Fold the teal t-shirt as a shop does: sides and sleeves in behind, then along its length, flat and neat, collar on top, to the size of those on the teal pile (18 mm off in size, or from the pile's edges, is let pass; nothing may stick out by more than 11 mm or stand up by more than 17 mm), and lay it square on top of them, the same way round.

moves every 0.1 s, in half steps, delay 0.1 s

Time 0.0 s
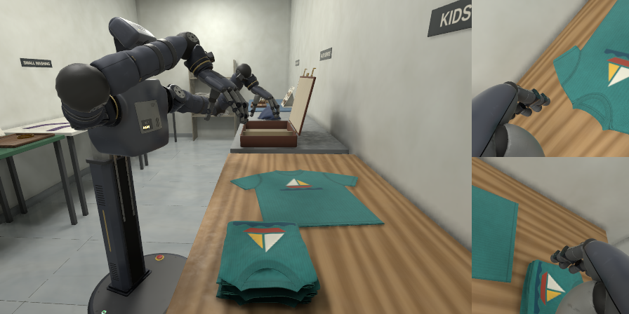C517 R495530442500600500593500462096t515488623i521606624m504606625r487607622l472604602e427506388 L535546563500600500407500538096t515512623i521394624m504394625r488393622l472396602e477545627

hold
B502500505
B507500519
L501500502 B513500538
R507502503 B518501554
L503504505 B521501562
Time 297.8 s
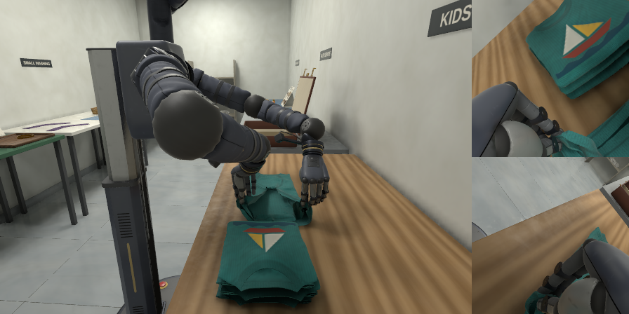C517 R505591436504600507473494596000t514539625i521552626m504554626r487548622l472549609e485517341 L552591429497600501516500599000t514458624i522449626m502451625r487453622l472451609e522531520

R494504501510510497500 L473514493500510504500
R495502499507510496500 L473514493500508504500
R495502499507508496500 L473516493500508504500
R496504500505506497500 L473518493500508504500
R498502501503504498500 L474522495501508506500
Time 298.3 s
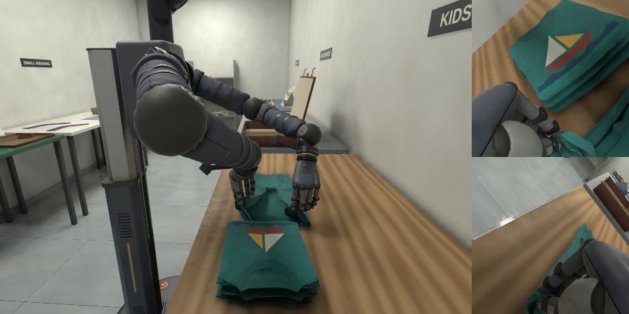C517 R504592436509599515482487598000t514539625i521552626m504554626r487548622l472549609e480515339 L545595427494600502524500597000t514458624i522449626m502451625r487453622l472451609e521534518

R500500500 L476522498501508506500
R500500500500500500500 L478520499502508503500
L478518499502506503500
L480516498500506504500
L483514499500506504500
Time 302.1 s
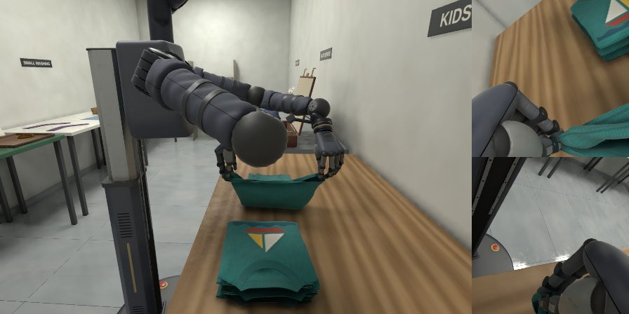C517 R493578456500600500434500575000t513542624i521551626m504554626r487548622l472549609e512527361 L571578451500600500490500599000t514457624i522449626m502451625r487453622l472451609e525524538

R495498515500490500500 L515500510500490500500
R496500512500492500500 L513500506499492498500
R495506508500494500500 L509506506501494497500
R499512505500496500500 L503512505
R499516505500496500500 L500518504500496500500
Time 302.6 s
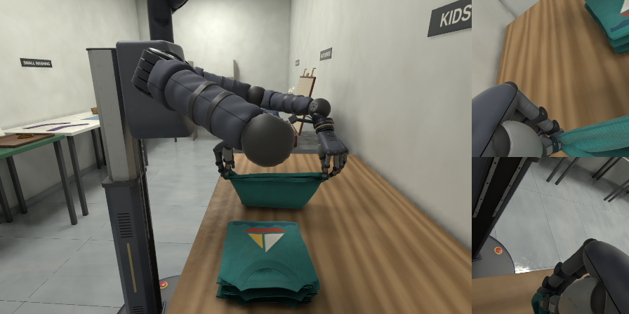C517 R492579459500600500429500570000t513542624i521551625m504554626r487548622l472549609e516529366 L574579453500600500482500598000t514457624i522449626m502451625r487453622l472451609e525524540

R499520505500494500500 L501522506500496500500
R499524505500494500500 L501524506500496500500
R499524505501494502500 L500524504500494500500e498506501
R499526503501494502500 L499526503500494500500e498504501
R498526501500492500500 L500526500500494500500
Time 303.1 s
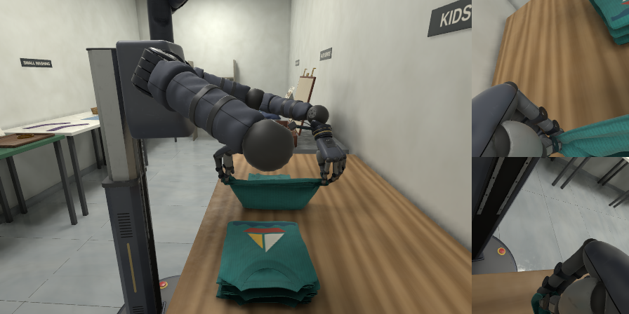C517 R492586461500600500425499566000t513543624i521550625m504554626r487548622l472549609e517532369 L575585455500600500478500597000t514457624i522449626m502451625r487453622l472451609e524527540

R499528498500492500500 L499528498500494500500
R500528496500492500500 L500528496500492500500
R498528489500492500500 L500528488500492500500
R496526479500490500500 L499526479499494498500
R496526470500490500500 L498526473499494498500
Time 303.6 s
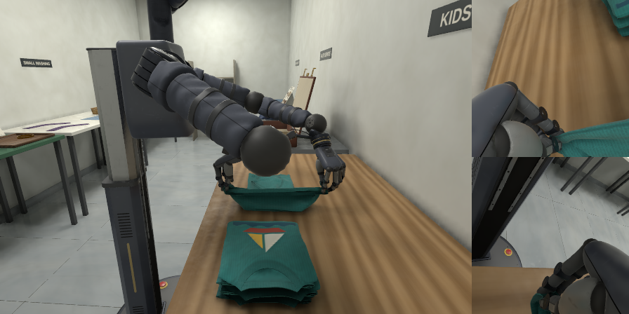C517 R492593459500600500420500560000t512543624i521550625m504554626r487548622l472549609e515535369 L575593452500600500472500596000t514457624i522449626m502451625r487453622l472451609e523530537

R495526465500492500500 L496526467500492500500
R495524468500492500500 L498524466500492500500
R497522472500492500500 L500520472500494500500
R498512485 L499514487502496499500
R500504496 L500504496
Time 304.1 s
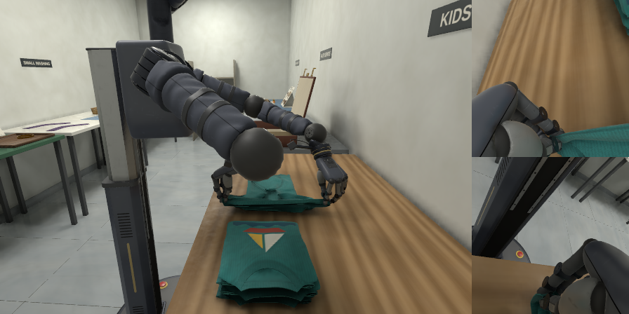C517 R491599451500600501416499555000t512543624i521550625m504554626r487548622l472549609e511535364 L574599445500600500466500594000t514457624i522449626m502451625r487453622l472451609e522533530

hold
hold
L500500500
hold
hold
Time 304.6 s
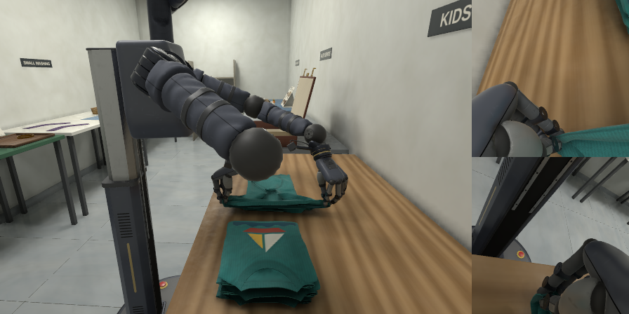C517 R491599451500600500416499555000t512543624i521550625m504554626r487548622l472549609e511535364 L574599445500600501466500594000t514457624i522449626m502451625r487453622l472451609e522533530

hold
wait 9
R499502494500498500500 L500502496498498501500
R498506489500496500500 L499506491
R498510485500496500500 L498508485500498500500
R497512483500494500500 L499510482502496499500
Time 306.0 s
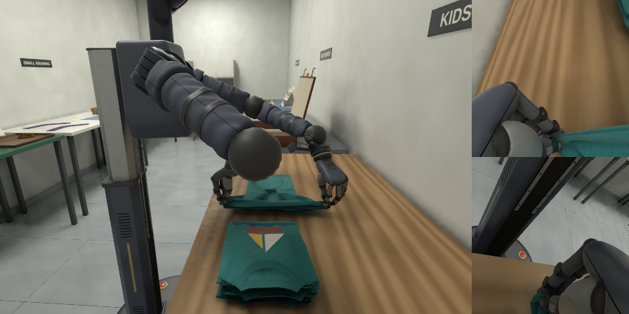C517 R491600449500600500415500553000t512543624i521550625m504554626r487548622l472549609e510534363 L574600443500600500465500594000t514457624i522449626m502451625r487453622l472451609e522534528

R497512480500494500500 L499512482
R497512480500494500500 L499512482499496498500
R499514482500494500500 L499512482499494498500
R497514483500492500500 L499514482500494500500
R498514485500492500500 L497514483500496500500
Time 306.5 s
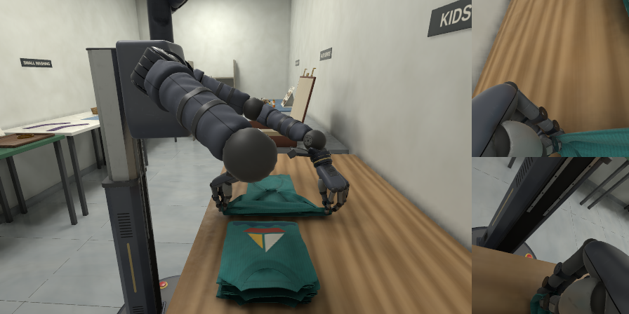C517 R490603445500600501412500548000t512543624i521550625m504554626r487548622l472549609e508534361 L574603439500600500461500592000t514457624i522449626m502451625r487453622l472451609e521535524

R499512487500492500500 L498514485500496500500
R498510489497494499500 L500512488500496500500
R499508491497494499500 L499508491
R500504496500496500500i498480490 L500504496499498498500
hold
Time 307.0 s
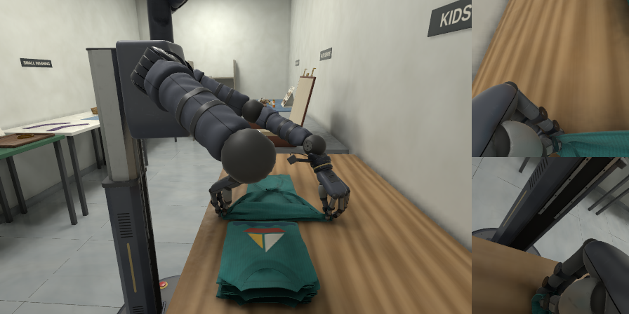C517 R490606442500600500409500542000t512543624i521550625m504554626r487548622l472549609e507534360 L573606435500600500458500591000t514457624i522449626m502451625r487453622l472451609e520536520

hold
hold
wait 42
R500492500500502500500
R501484497500504500500 L500500500500502500500
R502478496500506500500
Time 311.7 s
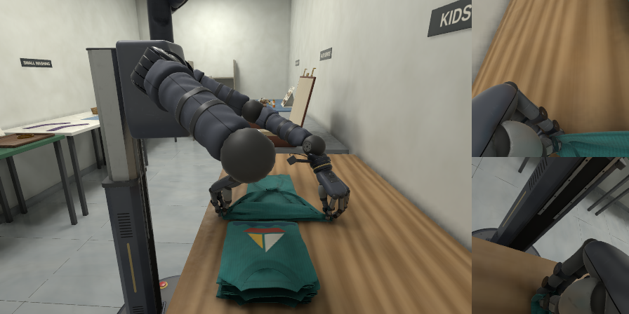C517 R490604441500600500410500544000t512543624i521550625m504554626r487548622l472549609e507533359 L573606435500600500459500591000t514457624i522449626m502451625r487453622l472451609e520536520

R505476497500508500500 L500500500500502500500
R510476497500510500500 L500500500500502500500
R511478495500510500500e499478487 L500500500500504500500
R513478494500510500500e500476488
R519478493499510498500e495482489 L500500500500504500500
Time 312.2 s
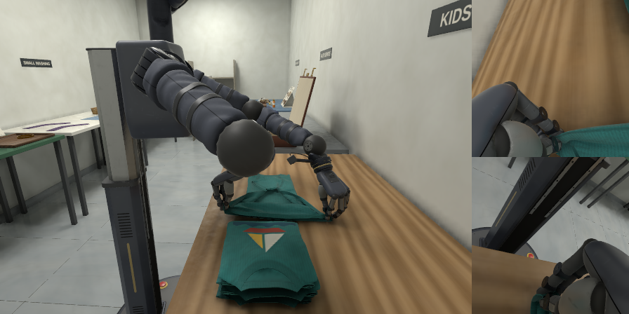C517 R492599440500600500414500551000t513543624i521550625m504554626r487548622l472549609e506530357 L573606435500600500461500592000t514457624i522449626m502451625r487453622l472451609e520536520

R525478492499510498500
R532480490499510498500 L500500500500504500500
R535482488497512499500 L500500500500504500500
R538486489498512497500 L500500500500504500500
R538490489498512497500 L500500500500504500500
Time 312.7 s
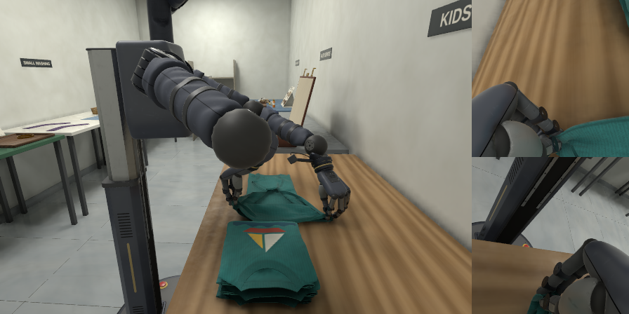C517 R500593438502600499419502559000t513543624i521550625m504554627r487548622l472549609e504525353 L573606435500600500464500593000t514457624i522449626m502451625r487453622l472451609e520537519

R538494489499512498500 L500500500500504500500
R538500489499510498500 L500500500500504500500
R539508491498510497500 L500498500500504500500
R539512491496510498500 L500498500500504500500
R537514492496508498500 L500500500500504500500
